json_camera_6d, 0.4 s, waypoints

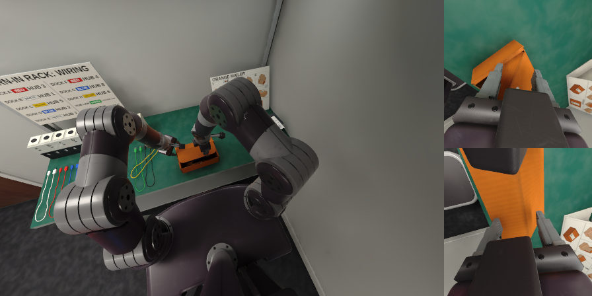R -97 -10 775, -9 27 96, -33 -92 23, 67. L -262 2 828, 7 16 98, 33 -94 13, 57. Base. Camera 1653, 0 -50 -86
{"right": {"position": [-0.097, -0.010, 0.775], "rotation": [-0.939, 0.298, -0.170, -0.332, -0.916, 0.225], "gripper": 0.067}, "left": {"position": [-0.262, 0.002, 0.828], "rotation": [-0.942, -0.312, 0.122, 0.327, -0.936, 0.129], "gripper": 0.057}, "base": [0.000, 0.000, 0.000]}

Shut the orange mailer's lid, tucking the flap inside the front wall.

{"right": {"position": [-0.096, -0.004, 0.785], "rotation": [-0.937, 0.304, -0.174, -0.338, -0.914, 0.225], "gripper": 0.064}, "left": {"position": [-0.263, -0.058, 0.857], "rotation": [-0.985, -0.147, 0.096, 0.162, -0.972, 0.172], "gripper": 0.067}, "base": [0.000, 0.000, 0.000]}
